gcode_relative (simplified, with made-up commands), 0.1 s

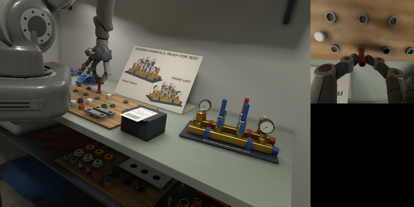R 300 568 83, -3 4 -100, -60 80 4, 10, tips 0 -18 175, 30 121 160, 0 15 177, -30 120 160. Camera 172 -561 330, 36 88 -30, 93 -34 12

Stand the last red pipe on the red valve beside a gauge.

G91 G1 X7.4 Y-9.1 Z12.5 A0.0 B0.0 C0.0 S0.0
M100 (thumb) 0.0 1.2 -0.7
M100 (index) 0.0 -2.6 2.2
M100 (ring) 0.0 -3.0 2.5
